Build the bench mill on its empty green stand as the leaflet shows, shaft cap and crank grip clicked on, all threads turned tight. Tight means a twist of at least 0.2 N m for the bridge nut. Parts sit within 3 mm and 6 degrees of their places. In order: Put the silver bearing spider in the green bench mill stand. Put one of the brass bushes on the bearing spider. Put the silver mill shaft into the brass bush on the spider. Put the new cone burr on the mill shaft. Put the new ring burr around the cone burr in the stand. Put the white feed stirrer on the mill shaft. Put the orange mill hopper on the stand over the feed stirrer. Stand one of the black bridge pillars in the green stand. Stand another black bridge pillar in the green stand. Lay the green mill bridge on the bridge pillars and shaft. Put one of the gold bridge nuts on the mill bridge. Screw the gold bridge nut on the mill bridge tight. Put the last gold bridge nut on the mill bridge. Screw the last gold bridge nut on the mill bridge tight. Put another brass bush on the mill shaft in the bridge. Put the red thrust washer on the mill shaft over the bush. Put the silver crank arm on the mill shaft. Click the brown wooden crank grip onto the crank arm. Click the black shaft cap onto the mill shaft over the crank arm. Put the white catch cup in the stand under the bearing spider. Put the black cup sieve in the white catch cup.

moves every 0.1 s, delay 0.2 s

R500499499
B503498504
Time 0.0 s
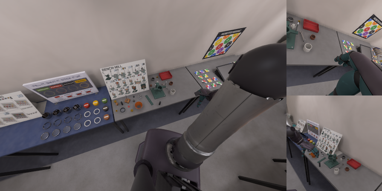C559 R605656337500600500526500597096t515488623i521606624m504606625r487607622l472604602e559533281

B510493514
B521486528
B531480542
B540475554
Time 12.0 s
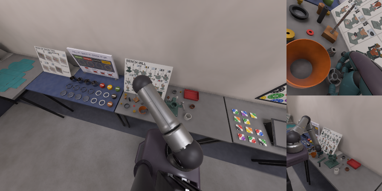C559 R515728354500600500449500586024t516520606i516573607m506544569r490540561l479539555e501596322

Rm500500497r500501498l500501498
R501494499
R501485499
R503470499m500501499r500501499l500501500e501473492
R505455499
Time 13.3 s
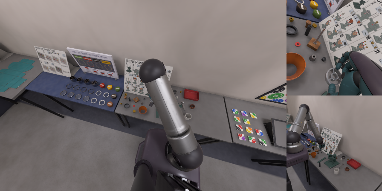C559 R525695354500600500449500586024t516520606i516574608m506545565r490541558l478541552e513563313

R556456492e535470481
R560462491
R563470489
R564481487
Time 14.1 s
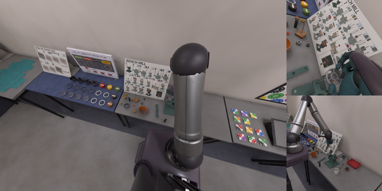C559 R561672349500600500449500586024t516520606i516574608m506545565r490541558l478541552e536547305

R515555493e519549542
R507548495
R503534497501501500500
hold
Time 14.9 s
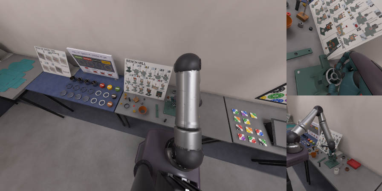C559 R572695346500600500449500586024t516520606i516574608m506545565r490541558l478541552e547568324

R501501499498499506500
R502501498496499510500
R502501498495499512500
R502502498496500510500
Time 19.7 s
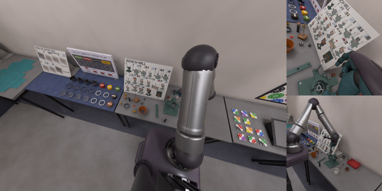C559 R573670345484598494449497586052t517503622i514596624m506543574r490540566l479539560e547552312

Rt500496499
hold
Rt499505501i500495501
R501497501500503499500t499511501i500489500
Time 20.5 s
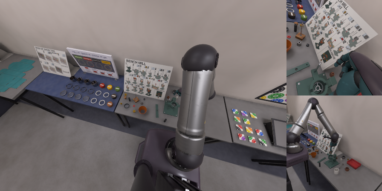C559 R573669346485599495453497588052t515500624i515590626m506543574r490540566l479539560e546551311

R527525545501515496500t500512500i500489500
R529531546501514496500t500511500i500488500
R530535546502513496500t500509500i500488500
R530537545502513496500t500509500i500494500
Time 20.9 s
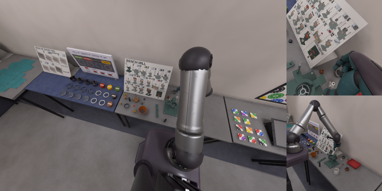C559 R580675359488599498467498594031t515515624i515578626m506543574r490540566l479539560e547556316

R530539544502512496500t500499500e510544528
R530540543501512496500t501507499i501490498m500500499r500500499l500500499
R530541542501511497500t500503500i500498500m500500501r500500501l500501500
R530542542501511497500t500508499i500493499m500500499r500500499l500500499
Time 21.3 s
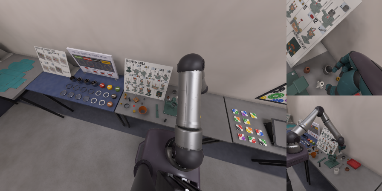C559 R590688374492600501481498598020t515522625i515570626m506543574r490540566l479539560e550568325

R531543540501512496500t499500500i499503500m500500501r500500501l500500501
R529544538501512496500
R527543535501511496500
R521537528501510497500l501500500
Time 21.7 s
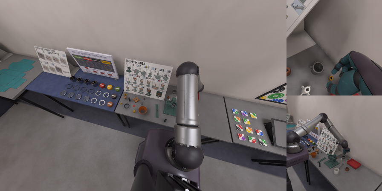C559 R600702388496600501493499600012t515527624i515566625m506543574r490540566l478539560e555584332

R515530520501508497500
R508518511
R504509504
hold
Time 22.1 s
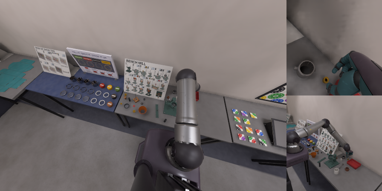C559 R607714397499600502504498600015t515526624i515568625m506543575r490540566l479539560e559598335

hold
hold
R500508500500501500500
R500516499
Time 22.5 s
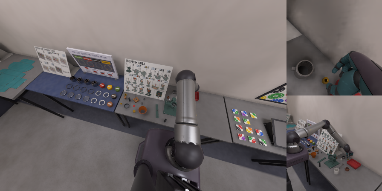C559 R608715398500600502505498600015t515526624i515568625m506543575r490540566l479539560e559600335

R500522499e503522503
R501523499
R500516499
hold
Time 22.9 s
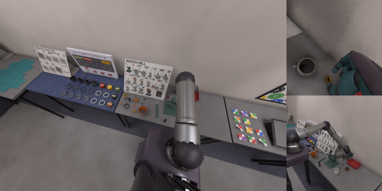C559 R608721398500600502506498600015t515526624i515568625m506543575r490540566l479539560e560605336

R500502499
Rt500505500i500497500
hold
Ri500497500
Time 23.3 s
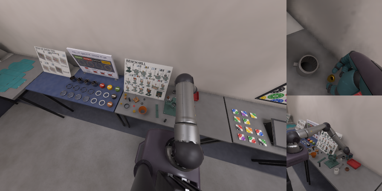C559 R608724398500600502506498600015t515526624i515568625m506543575r490540566l479539560e560607336

Rt500504500i500497500
Ri500497500
Rt500503500i500497500
Rt500504500i500496500
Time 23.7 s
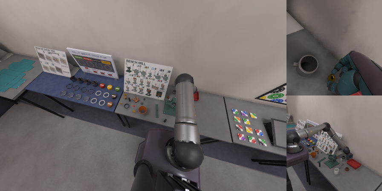C559 R608724398500600502506498600007t515532624i515564625m506543575r490540566l479539560e560607336

Rt500501500i500499500
Rt501503499i501497499m500500497r500500498l500500498
Rr500500497l500500497
Rt500506499i500495499m500500497r500500497
Rm500500497r500500497l500500498
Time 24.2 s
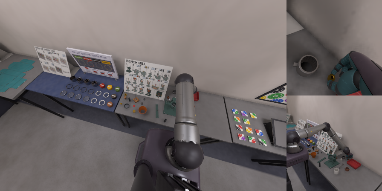C559 R608724398500600502506498600005t515533624i516562625m506543573r490540565l479539559e560607336

Rt500505499m500500497r500501498l500501498
Rr500501498
hold
R500495499
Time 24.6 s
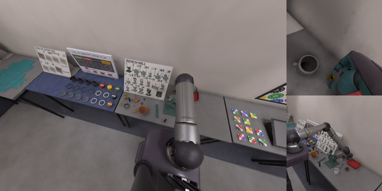C559 R608724398500600502506498600005t515533625i515562625m506544569r490540562l479540556e560607336

R500486498
R497475495
R491465488
R484459479500501500500
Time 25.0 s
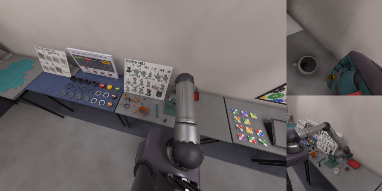C559 R607722398500600502506498600005t515533625i515562626m506544569r490541561l478540555e560606336

R477455470e472452492
R473454463
R470456458499501500500
R468459454499502500500
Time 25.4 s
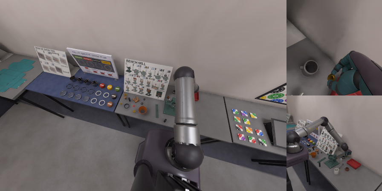C559 R602708391500600502507498600005t515533625i515562626m506544569r490541561l478540555e555593335

R467463451
R466467449500502501500e469458478
R466472446500503501500e469463477
R465477445499504501500e468468477
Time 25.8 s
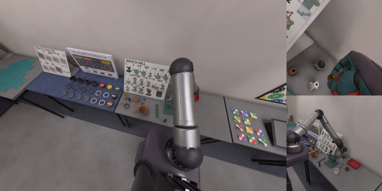C559 R592695377501600502509498600005t515533625i515562626m506544569r490541561l478540555e544576329

R465483443499504501500e469473477
R467490444499506500500
R469498446500507500500
R475504455500509500500
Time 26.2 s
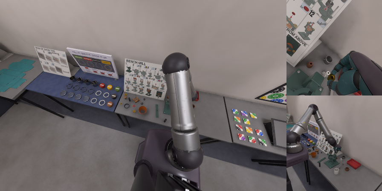C559 R581688359500600502513498599005t515533625i515562626m506544569r490541561l478540555e534565322

R484509469500509501500
R492514482499507501500
R497519491
R499518495500502500500
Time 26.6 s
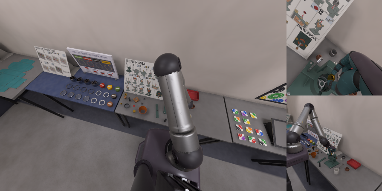C559 R573689346500600502523498597005t515533625i515562626m506544569r490541561l478540555e525563318

R500512498500501500500e494516509
hold
hold
hold
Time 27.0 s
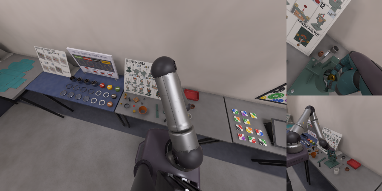C559 R572694345500600502525498597005t515533625i515562626m506544569r490541561l478540555e522569321

hold
R501502498501500500500
R501505498
R501505498
hold
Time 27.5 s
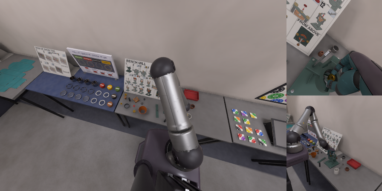C559 R572695345500600502526498597005t515533625i515562626m506544569r490541561l478540555e522570322

R501501499
hold
hold
hold
hold
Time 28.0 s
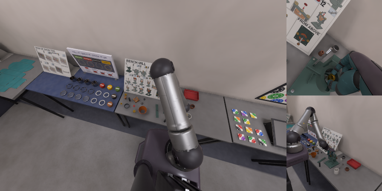C559 R572696345500600502526498597004t515534624i515562626m506544569r490541561l478540555e522572323

R501501498
R500502498501500500500
hold
hold
hold
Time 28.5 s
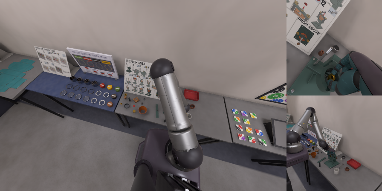C559 R572697345500600503526497597004t515534624i515563626m506544569r490541561l478540555e522573323

hold
Rt500502499i501497499
Rt500499500i500499500
Rt500497500i500502500
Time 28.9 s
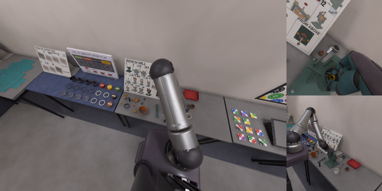C559 R572697345500600503526497597004t515534624i515563626m506544569r490541561l478540555e521573323

R501500499t500495501i499504500
Rt500494500
hold
Rt500493501i500504500
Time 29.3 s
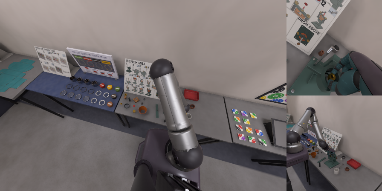C559 R572697345500600503526497597005t515534624i515565626m506544569r490541561l478540555e521573323

Ri500505500
Rt500492502
R500498498t500491502i499506501
R500497498t500490502i499507501
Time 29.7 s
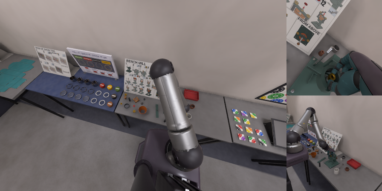C559 R572697345500600503526497597006t515534623i516565625m506544569r490541561l478540555e522573323

R500496498t500489502
R501491498t500484502i499510501m500500502r500500502l500500502
R501484498t500483502m500499503l500499502
R501478498t499482502i499509501m500499503r500500502l501499503
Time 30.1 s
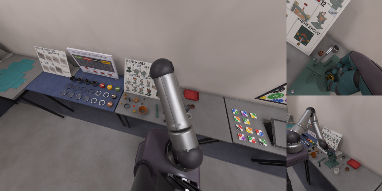C559 R572696345500600503525497597007t516533623i515566625m506543569r490541561l478540555e521572323

R501475498i499500500m500500502r500500502
R501478500t499503500i500495500m500501502r500500502l500500502
R501485499t500509499i500494500r500500502l500500501
Rt500509499m500501502
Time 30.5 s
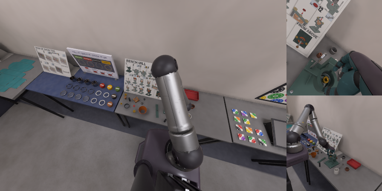C559 R572689345500600503525497597028t515515626i514574626m506543572r490541564l479539559e523566319

hold
hold
hold
R496491500t501502499i501495499
R491480502500502500500t501510498i502487497m500500498r500500499l500500499e490480478
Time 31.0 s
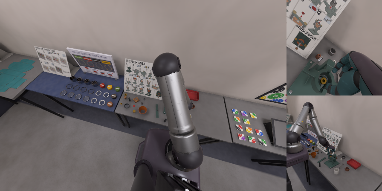C559 R572687344500600503526497597017t515525625i515569626m507544574r490541566l479539559e523562316

R482466504500506500500t500503499i500495499m499500500r500499500l501500500e484464458
R474457506501510499500t500510497i501490497m500500498r500500498l500500499e479456442
R463455508501514499500t500499501i500502501m500500501r500500501l500500501e473457432
R455460509501517499500t501506499i501495499m500500499r500500499l500500499e465469431
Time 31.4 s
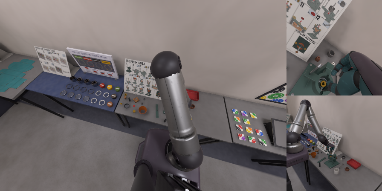C559 R569680346500600503529497596007t515531623i516561624m506544573r490540565l479539559e521556310

R445473511500518500500t500497501i499503501m500500501r500500501l500500501e452488441
R440486513500518500500t500496501i499505501m500500501r500500501
R436499515500517500500t499495502
R436508516500516500500
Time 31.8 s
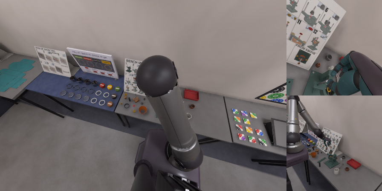C559 R554668350502600504546496589003t516533623i516559624m506544573r490540565l479539559e510545289

R437513517501515500500
R439517518501515500500
R439518519501514499500
R439519519500514499500
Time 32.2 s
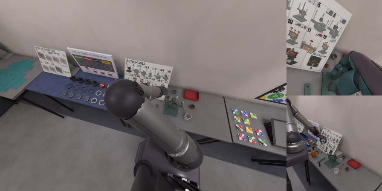C559 R534670355503600504562495579009t515529625i515563625m506544574r490540566l478539560e491553279

R439520519500514500500e469542494
R440520520500513500500
R441521521500513500500
R442520521500513500500
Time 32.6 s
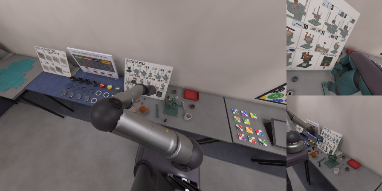C559 R514677362504600504574495567009t515529625i515563625m506544574r490540566l478539560e477568274

R443521520500514500500
R446521519500514500500
R457520516500512500500
R468517512500510500500
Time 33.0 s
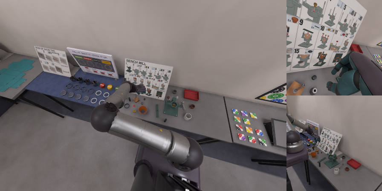C559 R492684370505600503584494553009t515529625i515563625m506544574r490540566l478539560e469585277

R482511506
hold
hold
hold
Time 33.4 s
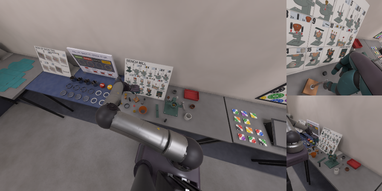C559 R484689373506600502589494546009t515529625i515563625m506544574r490540566l478539560e469593281

hold
R501507500
R501515499501500500500
R502522499
R502523499
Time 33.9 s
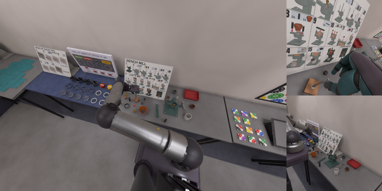C559 R483690373506600502589494546009t515529625i515563625m506544574r490540566l478539560e468593281

R502516499
hold
R501502499
Rt500507500i500497501
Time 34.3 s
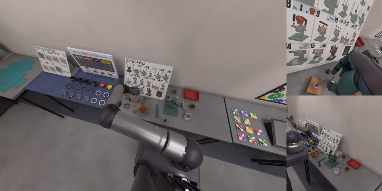C559 R484697373506600503589493546009t515529625i515563625m506544574r490540566l478539560e468598282

hold
Rt500507500i500495500
Rt500506500i501493500
Rt500505500i501494500
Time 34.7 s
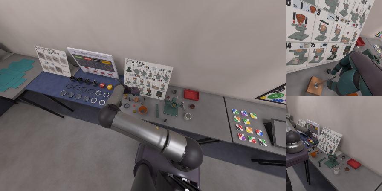C559 R484697373506600503589494546004t515534625i515562626m506544574r490540566l478539560e468599283

Rt500506500i501494500
Rt500504499i500496499
Rt501508497i501492497m500500498r500500499l501500499
Rt501512495i502488495m500500497r500500497l501500497
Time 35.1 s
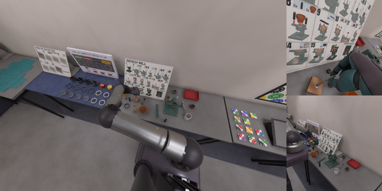C559 R484697373506600503589494546000t515539625i516556627m506544574r490540566l478539560e468599283

Rm500500497
Rt501512496i502488496m500500497r500500497l501500497
Rm500500497r500500497l501500497
Rm500500497r500500497
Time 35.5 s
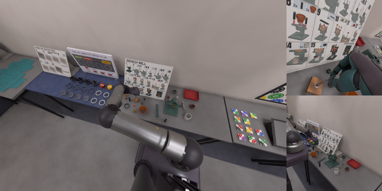C559 R484697373506600503589494546000t515540625i516555626m506544572r490540564l479539557e468599283

hold
Rt502512496m500500497r500500497l500500498
hold
hold
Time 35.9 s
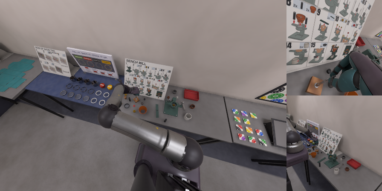C559 R484697373506600503589494546000t515540625i516555626m506544568r491540560l480539554e468599283

R501489499m500500497r499501498l500501499
R501479498
R504468494500497500500
R509464487500494500500m500501499r500502499l500501499
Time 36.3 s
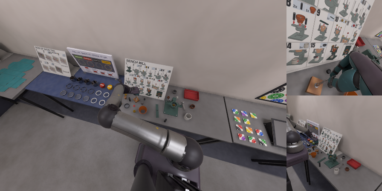C559 R484696373506600503589494546000t515540625i516555626m506544565r490540557l479540552e468598282

R519462475500490500500
R530464463500488500500
R541467456500487500500
R548471454500487500500
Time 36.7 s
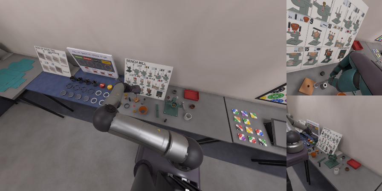C559 R487685368505600503585494552000t515540625i516555626m507545563r490542556l478541551e468588277

R553475456500488500500
R557477459500488499500
R560479463500488499500
R563480467500489499500
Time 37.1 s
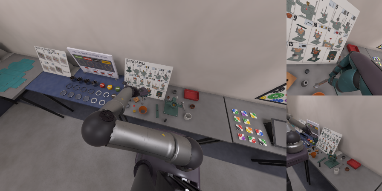C559 R503675355504600504577494564000t515540625i516555626m507545563r490542556l478541551e472572265

R565481472500489500500
R567482477500489500500
R569483482500489500500
R571484487501489500500
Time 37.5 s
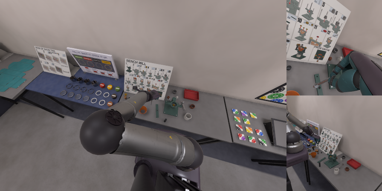C559 R523669345504600505567493574000t515540625i516555626m507545563r490542556l478541551e480559261

R572486492501488500500
R572487497501488499500
R571490503500487499500e561474547
R568493507500487499500e563481548
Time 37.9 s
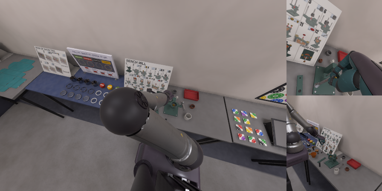C559 R546664341503600506557493582000t515540625i516555626m507545563r490542556l478541551e493548269

R559499510500486500500e557490547
R547505510501487500500e546500544
R531512507501489500500e527510540
R517517503501493500500e510517535
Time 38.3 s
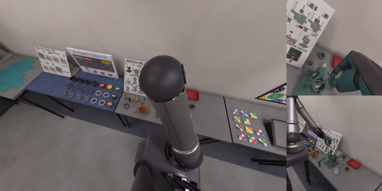C559 R566663343503600506544493590000t515540625i516555626m507545563r490542556l478541551e512541284

R507514500e501515524
Re498510513
hold
hold
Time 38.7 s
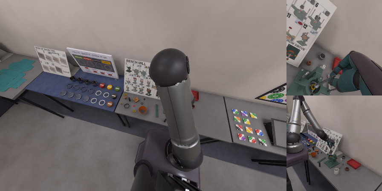C559 R572667345503600507536492593000t515540625i516555626m507545563r490542556l478541551e519545296

hold
R501501499500499500500
R501503499501498499500
R501504498
